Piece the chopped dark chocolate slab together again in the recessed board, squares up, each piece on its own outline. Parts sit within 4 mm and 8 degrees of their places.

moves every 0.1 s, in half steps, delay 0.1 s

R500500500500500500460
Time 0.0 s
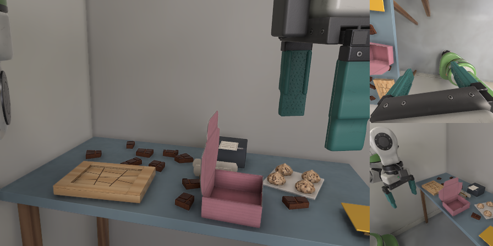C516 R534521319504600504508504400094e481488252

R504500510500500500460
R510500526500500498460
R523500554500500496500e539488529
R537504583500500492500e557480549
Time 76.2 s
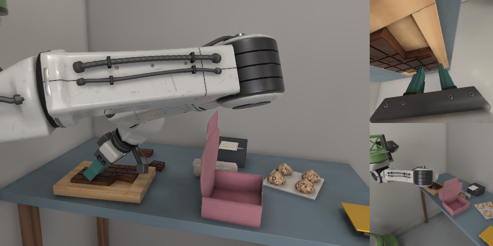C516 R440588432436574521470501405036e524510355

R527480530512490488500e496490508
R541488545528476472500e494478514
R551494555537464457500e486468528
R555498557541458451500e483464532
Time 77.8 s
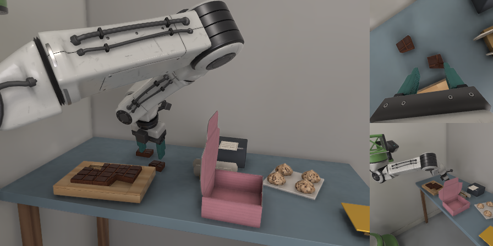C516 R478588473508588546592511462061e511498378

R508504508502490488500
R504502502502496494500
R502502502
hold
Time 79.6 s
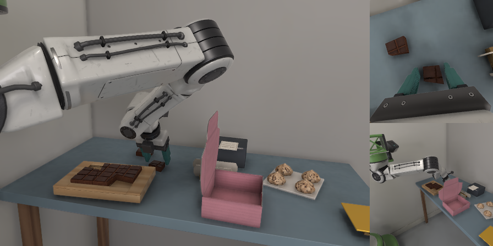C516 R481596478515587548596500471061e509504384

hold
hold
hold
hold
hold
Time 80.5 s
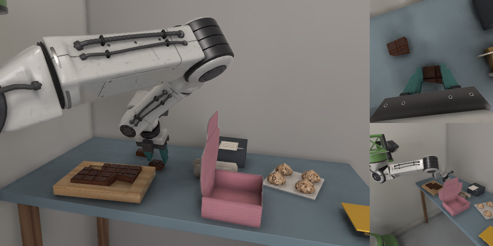C516 R481595478515587548596500471045e508503383

R460428483500492500500e504464482
R431434471500488500500e502472486
R411454464498486500500
R397472458498486500500
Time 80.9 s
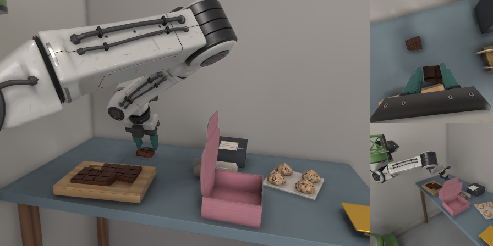C516 R470582473511587549597500477045e509496380

R393486456500486500500
R393500456500486500500
R397510458500486500500
R409516462500488500500
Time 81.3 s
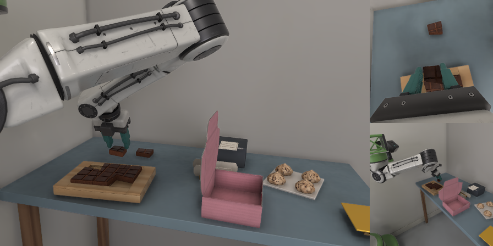C516 R451579465507587549599500486045e506494384

R427520467500490500500e482516528
R452518479500492500500e484514522
R470514489e492510514
R486508494500498502500
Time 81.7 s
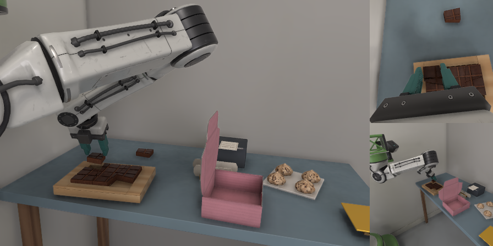C516 R435583458504587550600499494045e502497390

hold
hold
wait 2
R500502500
R500506500
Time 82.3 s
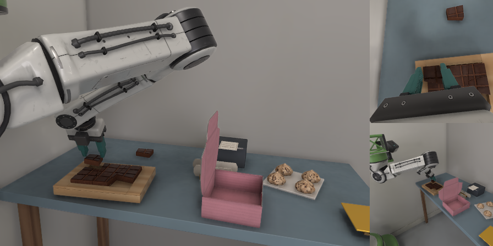C516 R434584458503587550600500494045e501499390

R500510500
R500510500
R502510496
R504508494
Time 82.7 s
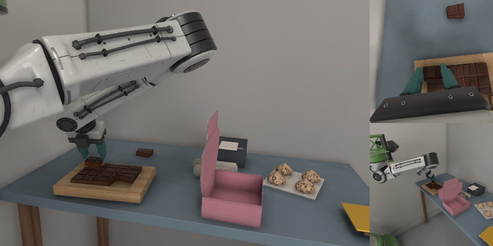C516 R434586458503587550600500494045e501500391

R504506492
R504506494
R504508496
R502508498
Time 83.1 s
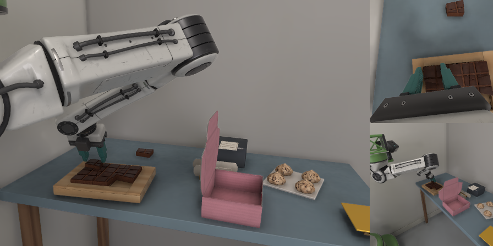C516 R435588456503587550600500494045e502502390

R500508500
hold
R498502500
R498500500
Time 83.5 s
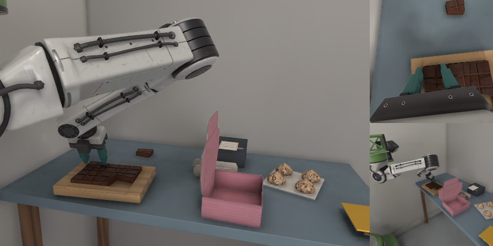C516 R435589456503587550600500494045e503503390

hold
hold
R500500500500500500510
R500500500500500500506
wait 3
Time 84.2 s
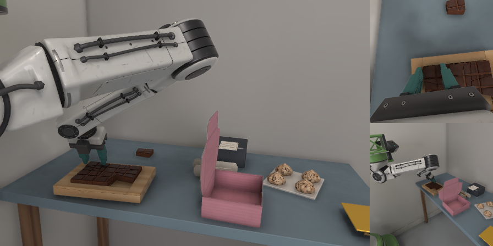C516 R435589456503587550600500494049e502503391

hold
R500498500
R500490500
R500482500
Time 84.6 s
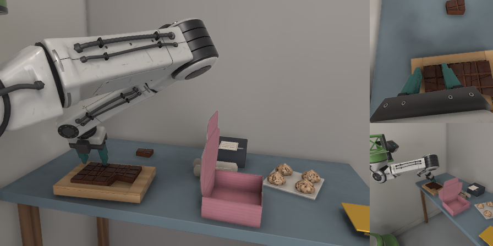C516 R435589456503587550600500494051e502503391

R504476506
R510476516500500500521
R525480540500502500500
R541486567500504500500
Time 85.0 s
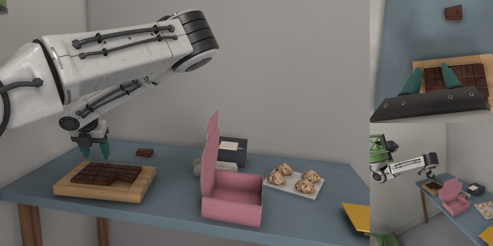C516 R436585459503587550600500494051e502500390

R555490587500506498500
R560494595500508500500
R562500599500508500500e480504522
R562506599500508500500e474510528
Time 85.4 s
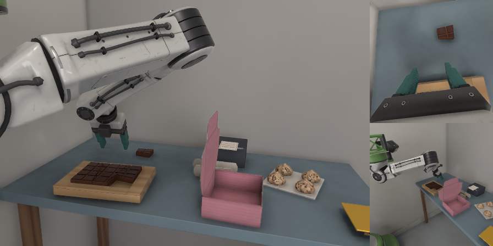C516 R447583477505587549599500490071e500498391

R562508599502508500500e473520532
R562514597502508500500
R555518587502508498500
R547520573500508498500
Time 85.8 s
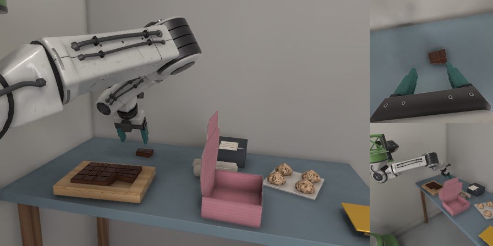C516 R460585498508587549599500484072e495502398

R533518551
R519514532
R510508514502502500500
R504504506
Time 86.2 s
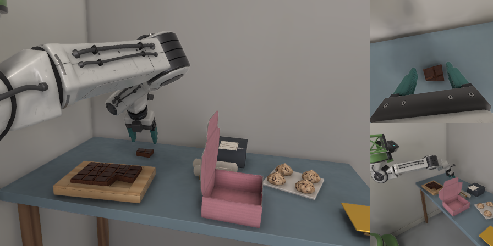C516 R466589508510587549598500481072e489509403

hold
hold
hold
R500500500
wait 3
R502510504
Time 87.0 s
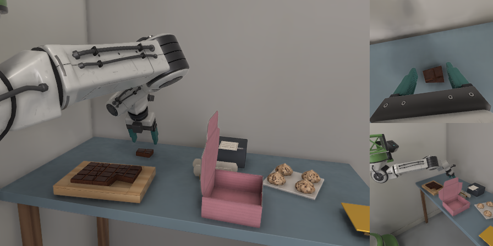C516 R466589508510587549598500480072e489510404

R502520510
R502526512
R502524512e486514510
R502518508
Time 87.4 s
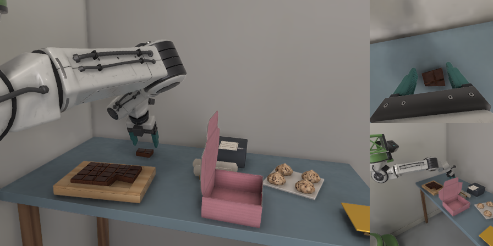C516 R467594510510587549598500480072e488513405

R500512506
hold
R500504502500500500481
hold
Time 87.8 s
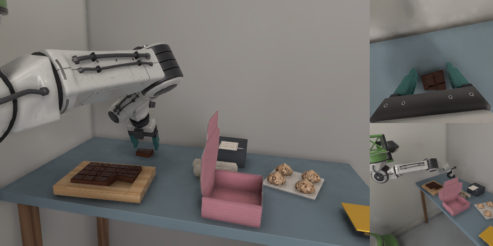C516 R467596512510587549598500480072e486515406

hold
hold
hold
hold
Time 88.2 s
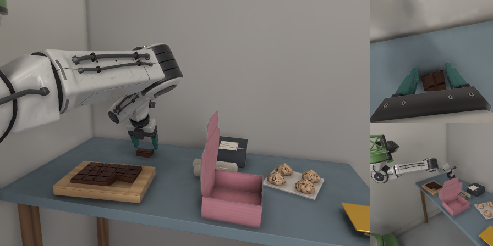C516 R467596512510587549598500480067e486515406

hold
hold
R500496498500500500494
R500482496500502502500
R498462492498508504500
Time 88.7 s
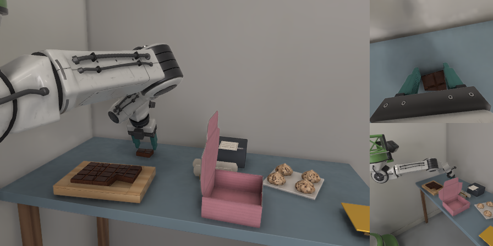C516 R467596512510587549598500480058e486515406

R498450476492530516500
R495446456487552530500
R495456438483566536500e518456482
R493466430481572536500e518458480
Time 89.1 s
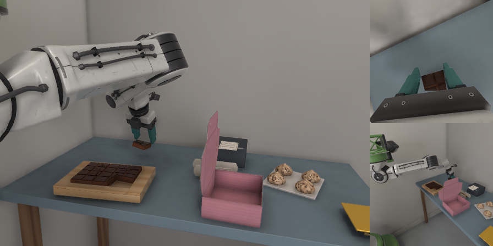C516 R467587507509590543592510461058e488509404

R491476424479576532500e518464478
R493482420479578530500e520470478
R493486418476578526500e518472478
R493490418476578522500e516474480
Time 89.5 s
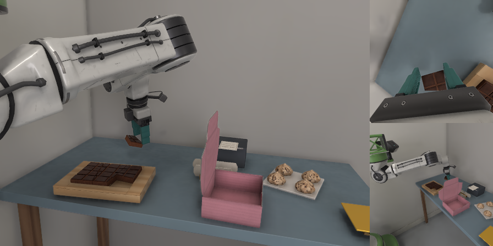C516 R465581489505597524548519414058e493501399

R491494418476578518500e514474480
R491494418474580516500e512476482
R493496416472582512500e508474484
R493498418472582508500e506472484
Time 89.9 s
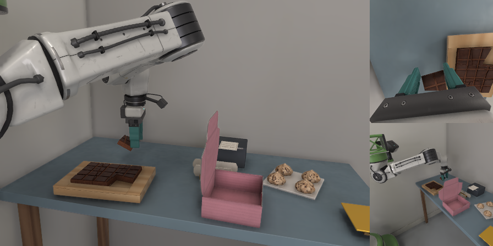C516 R464580472500600505492505400058e496495395

R491500418472580502500
R491500416472580500500e516494482
R493500418472580496500e518500482
R493504418470578495500
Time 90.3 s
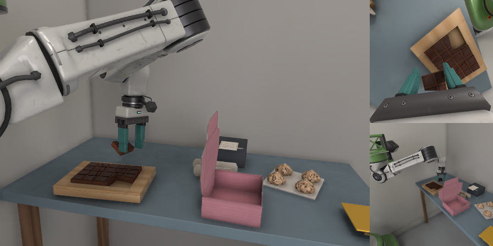C516 R462580455496599487439487422058e498491391

R493504418468578491500e514502486
R493504418468576487500e514500486
R493506420468576483500e518512486
R491508422468574479500e514508488
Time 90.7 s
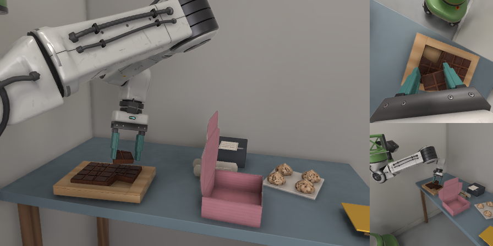C516 R461581438492595469406482470058e501490387

R493512428468566479500e506500492
R495510440472556478500e504500496
R497508458480538484500e508508494
R498506476490522490500e510514494
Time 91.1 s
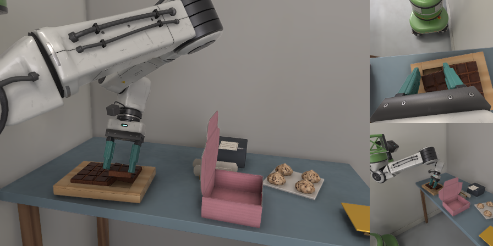C516 R460583425489589455401494513058e503491385

R498502488496512496500e506508496
R498500494498506498500e504506498
R500500498e500500500
Re500504502
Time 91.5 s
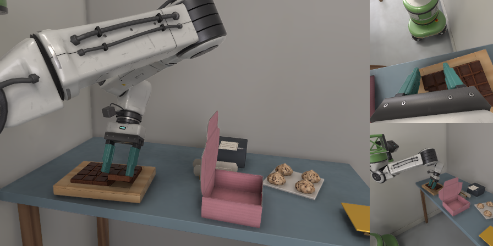C516 R459584422488587452403500525058e505493384

hold
hold
hold
R500502500
R500506500500498500500
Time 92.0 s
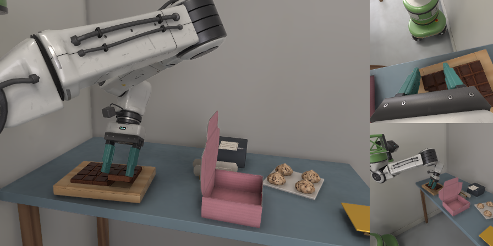C516 R459584422488587452403500525058e505493384

R500508500
R500510500
R498510502
R496508504
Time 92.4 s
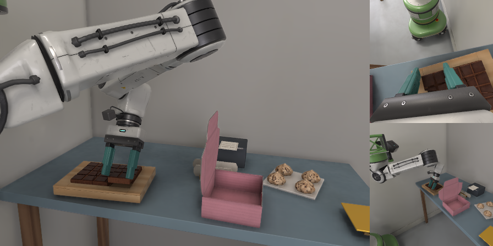C516 R459586422488587451403500524058e505495385

R496508506
R498508504
R498508504
R498508502
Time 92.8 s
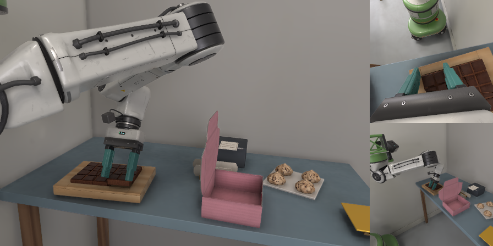C516 R459588423488587451403500524058e504496386

R500508500
hold
R502502498
hold
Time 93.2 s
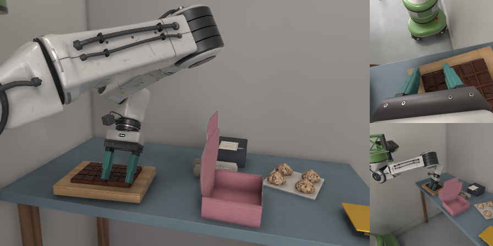C516 R459589423488587451403500524058e504498387

R500500500
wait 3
R500498500500500500510
R500498500500500500506
hold
hold
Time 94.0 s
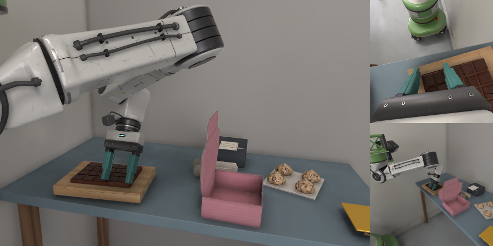C516 R459589423488587451403500524061e504498387

R500496500
R500486498
R500474498e498482496
R500468500e496474494
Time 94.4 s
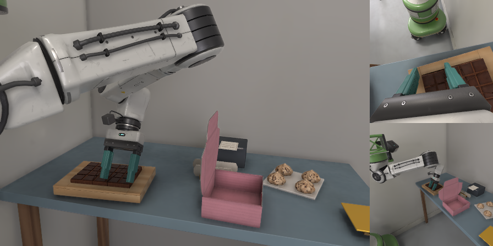C516 R459588423488587451403500524064e504497386

R498456502502500500530e500472488
R498432504508500498500e512472472
R496410512514500498500e519478464
R494402524518500496500e521494468
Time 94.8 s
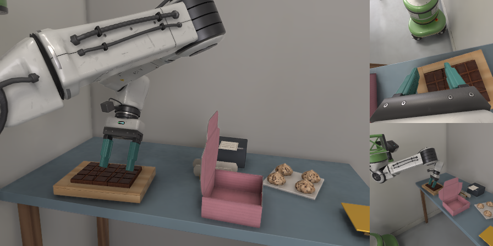C516 R459578424489588454403500524064e505491383

R489414538520500494500e512504486
R483442550518500496500
R479470552512500498500
R483490540508500498500
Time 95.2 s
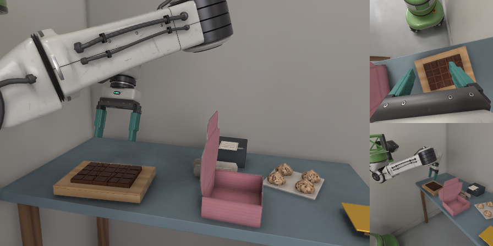C516 R456561431492594466403500524090e507490380

R490498524
R496500510
R498500504
hold
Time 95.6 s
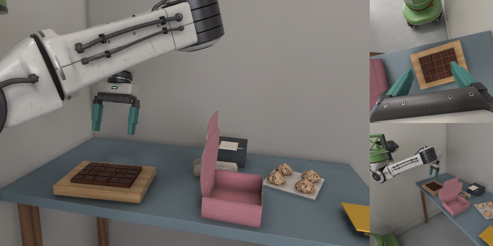C516 R454560437493595469403500524094e504490384

hold
hold
hold
hold
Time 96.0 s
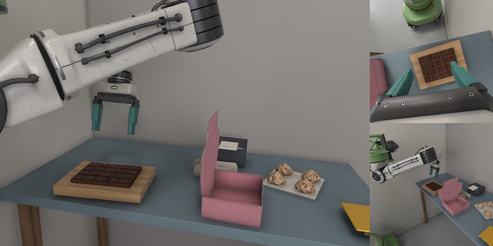C516 R454560437492595469403500524094e504490384

hold
hold
hold
hold
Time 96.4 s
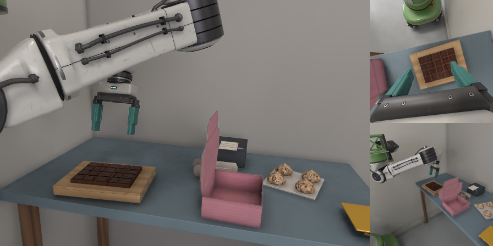C516 R454560437492595469403500524094e504490384

done
